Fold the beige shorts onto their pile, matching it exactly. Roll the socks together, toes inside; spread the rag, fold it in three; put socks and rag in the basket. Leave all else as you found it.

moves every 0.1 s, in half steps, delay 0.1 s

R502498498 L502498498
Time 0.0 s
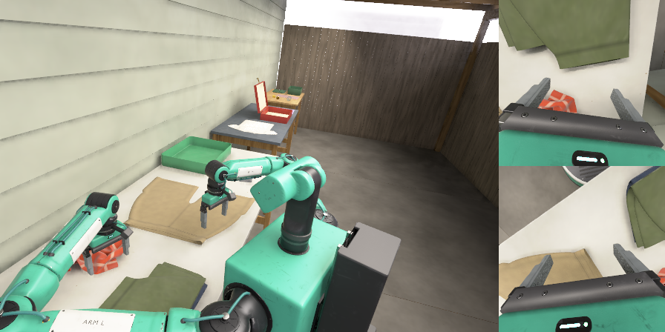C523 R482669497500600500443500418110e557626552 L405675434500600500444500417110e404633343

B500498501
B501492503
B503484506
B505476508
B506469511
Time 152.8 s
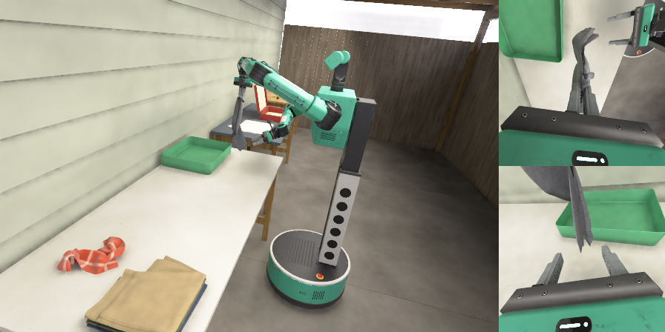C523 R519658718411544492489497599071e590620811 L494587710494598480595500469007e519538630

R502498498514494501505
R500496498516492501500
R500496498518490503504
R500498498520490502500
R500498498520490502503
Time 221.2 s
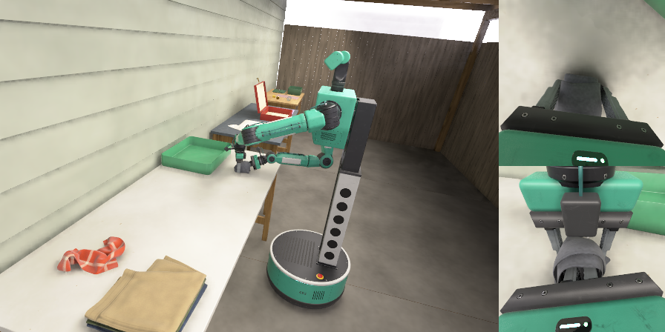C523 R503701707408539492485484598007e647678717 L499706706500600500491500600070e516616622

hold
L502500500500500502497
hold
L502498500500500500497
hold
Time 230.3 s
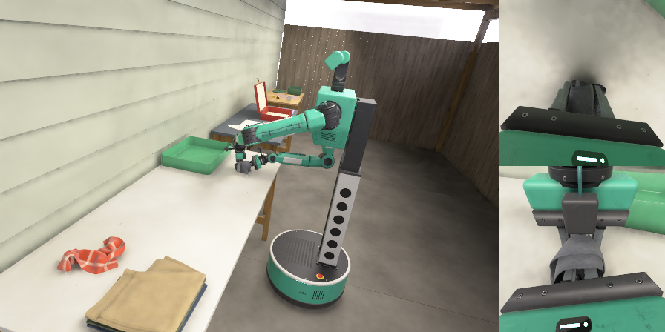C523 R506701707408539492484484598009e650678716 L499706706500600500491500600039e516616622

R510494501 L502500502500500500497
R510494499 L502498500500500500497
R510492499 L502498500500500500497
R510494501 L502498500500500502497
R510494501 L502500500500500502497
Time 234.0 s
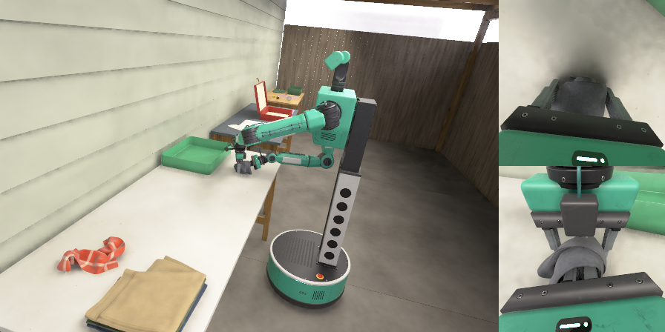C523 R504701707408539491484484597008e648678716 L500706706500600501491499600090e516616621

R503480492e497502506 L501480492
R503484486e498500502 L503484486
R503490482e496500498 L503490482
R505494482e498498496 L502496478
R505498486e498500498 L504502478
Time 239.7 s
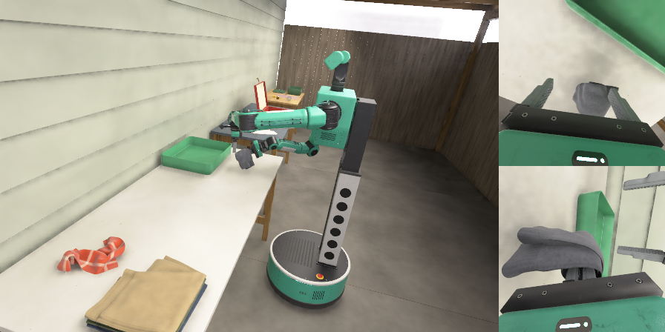C523 R504682714411546491456411487003e632675765 L490667701501600500490500600100e510595612

R502502500
R502506500
R502510500502500502500
R502512498
R502516498502498500500
R502518498504498500500
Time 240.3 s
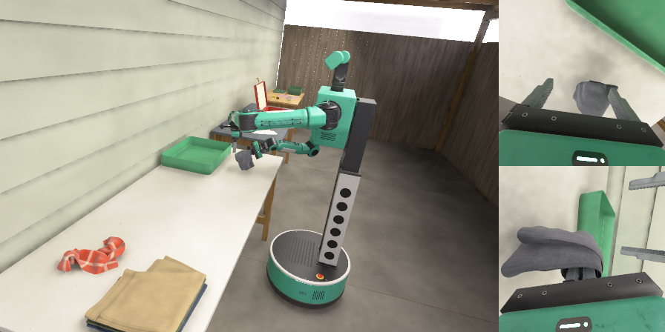C523 R504684713411545492456411486003e633675764 L490667701501600500490500600100e510595612

R504518496
R503518492504498502500
R503518488
R505518484504498500500e495502492
R504516480e493502489
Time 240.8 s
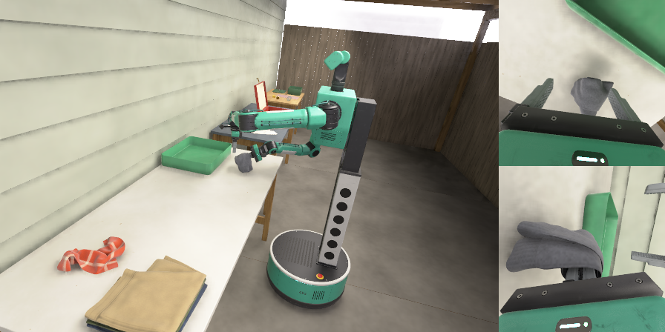C523 R504690711411545492457411483003e634676762 L490667701501600500490500600100e510595612

R504514478504498500500e493504485
R504514474e494504480
R504512474502498500500
R504510474
R506510471502500500500
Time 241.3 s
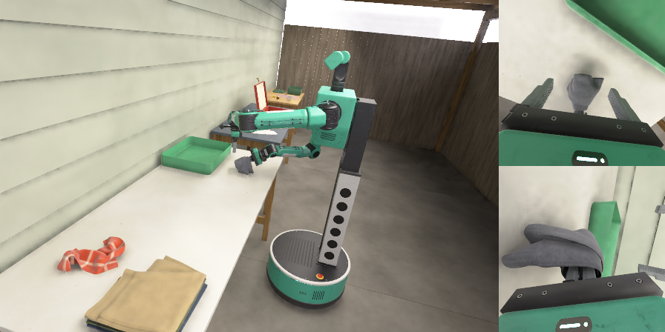C523 R505694705411546492456412480003e634677757 L490667701501600500490500600100e510595612

R506510471502500500500
R504510474
R504510476502498498500
R504510478
R504510478
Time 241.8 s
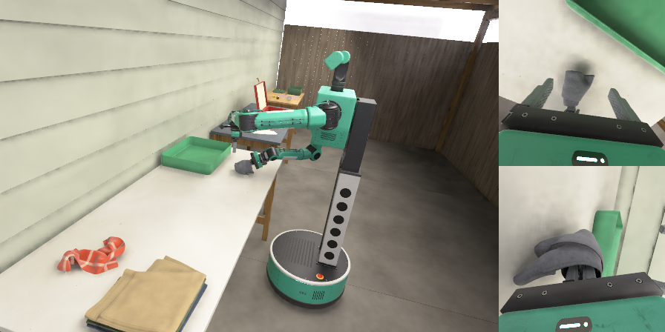C523 R505697698412547492456413479003e634678751 L490667701501600500490500600100e510595612

R504512480e497502484
R505510482e495502488
R503508484e495502488
R503506488e497500488
R503504490e497500490
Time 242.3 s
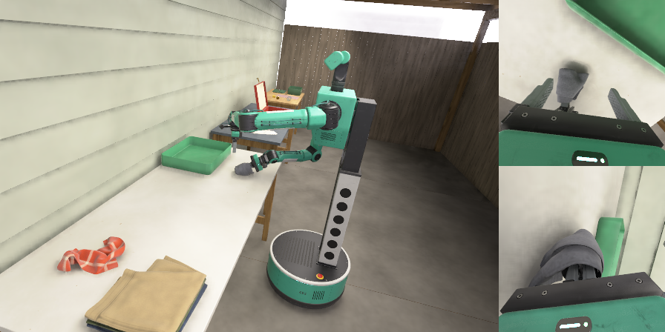C523 R506700693412547492456413479003e634679747 L490667701501600500490500600100e510595612

Re498500496
hold
hold
hold
L506502498
L508508495500500500503
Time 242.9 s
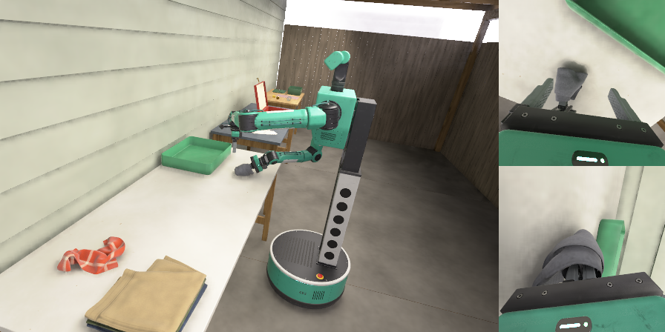C523 R506700692412547492456413479003e634679746 L490668701501600500490500600100e510595612

L509512493
L511514491
L513518491
L515522489
L515526489
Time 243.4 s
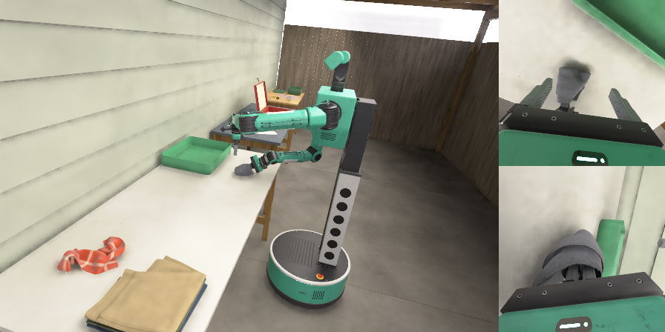C523 R506700692412547492456413479003e634679746 L493672698501600500490500600103e511598610

L517528489500500502503
L517528491
L517530491
L517532491
R502500500 L517534491e502512502
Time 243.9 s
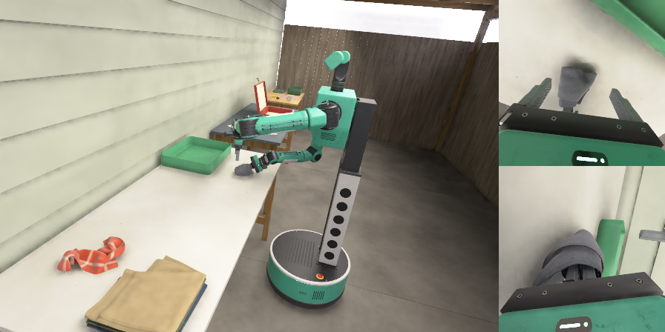C523 R506700692412547492456413479003e634679746 L496681696500600500490500600106e512602608

L515534493
L514536495500502500504
L514538495
L514538497
L510536501
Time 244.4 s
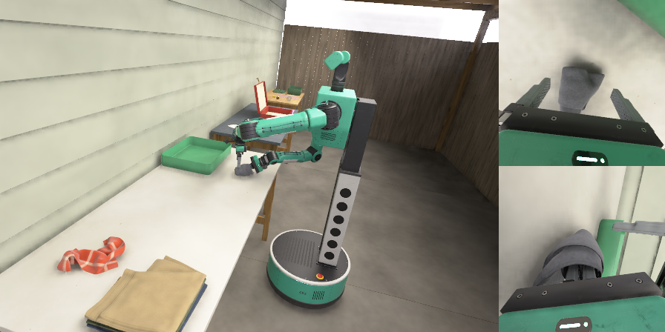C523 R506701692412547492456413479003e634679746 L499691694500600500491500600110e513606608

L510536503
L508534501
L506532502
L504532502
L502528500
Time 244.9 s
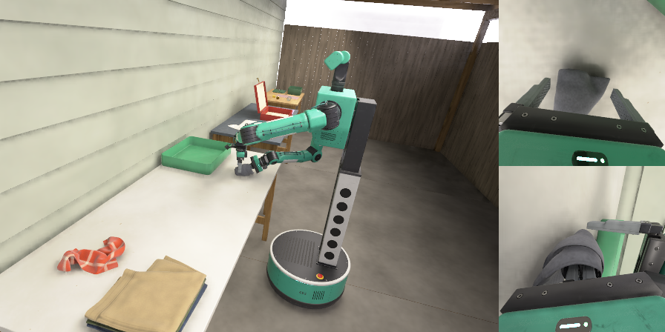C523 R506701692412547492456413479003e634679746 L501700695500600500491500600110e514612610

L502524500
L504520500
L502516500
L500512500
hold
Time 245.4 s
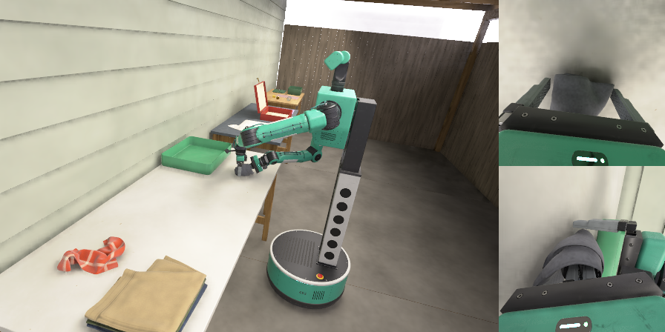C523 R506701692412547492456413479003e634679746 L501706695500600500491500600110e515615611

hold
L502498500
hold
L502498500500500500485
L504498496
L503498492500500502474
L503498490
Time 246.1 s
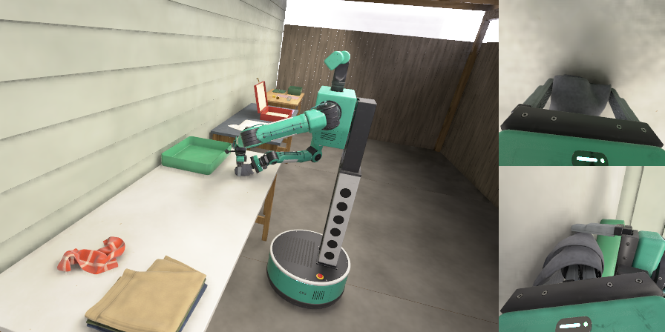C523 R506701692412547492456413479003e634679746 L501706694500600500491500600085e515615610

L501498490500500500490
L501498492500500500490
L503500494500500500495
hold
hold
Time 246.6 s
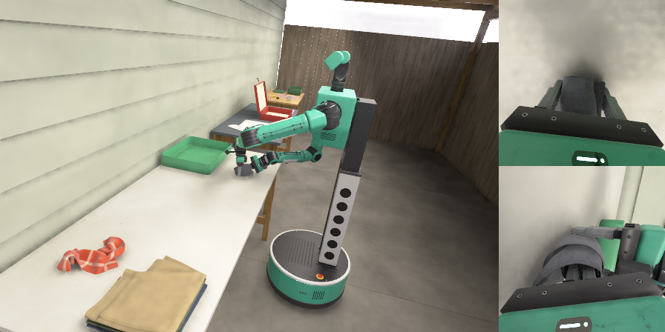C523 R506701692412547492456413479003e634679746 L501706692499600500491500600065e515615608

L502496500500500500490
L502496500500500500490
L502498500500500500497
hold
hold
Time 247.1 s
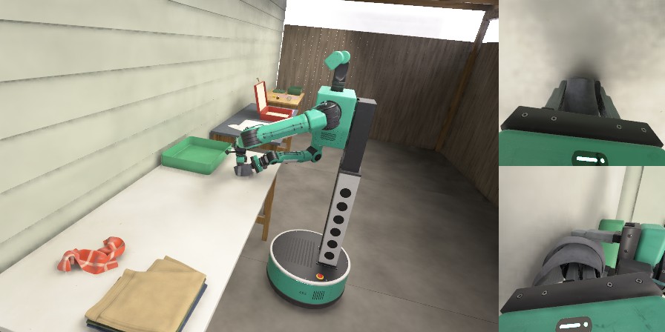C523 R506701692412547492456413479003e634679746 L501706692500600500491500600052e515615608

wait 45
L502498500500500500490
L502498500500500500490
L502498500500500500497
hold
L502498500500500500490
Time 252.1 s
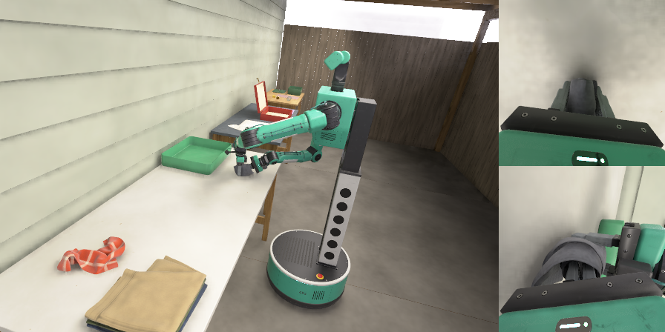C523 R506701692412547491456413479003e634679746 L501706692500600500491500600041e515615608

hold
hold
L502498500500500500490
hold
hold
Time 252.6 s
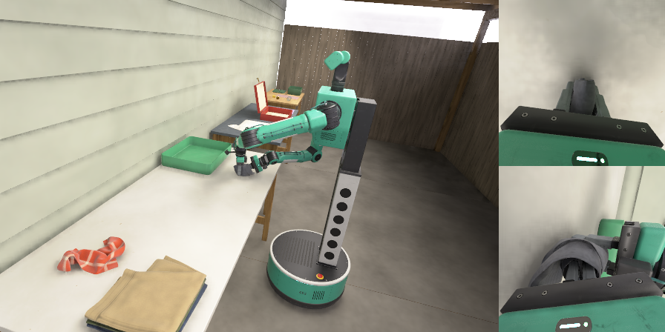C523 R506701692412547492456413479003e634679746 L501706692500600500491500600030e515615608

R502498500
hold
L502498502498500500504
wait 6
R502498498502500500510
R502498498502500500506
